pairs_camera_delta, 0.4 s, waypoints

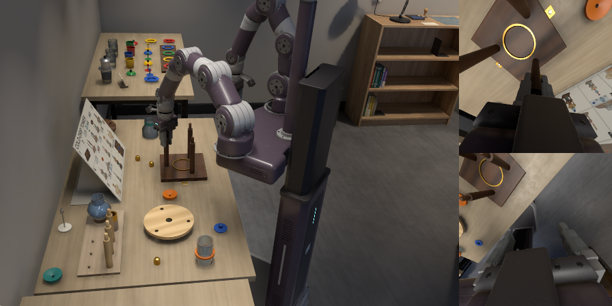R 13 -201 1886, -6 85 52, 46 -44 77, 94. L -273 -46 1891, -6 85 52, -68 35 -65, 21. Base. Camera 1103, 6 -85 -52

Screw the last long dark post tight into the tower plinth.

R: position x=+0 y=+0 z=+0 | L: position x=+0 y=+0 z=+0 rotation rx=+0.2 ry=-0.2 rz=+0.4 grip=+15 | base forward=+0 left=+0 turn_left=+0.0
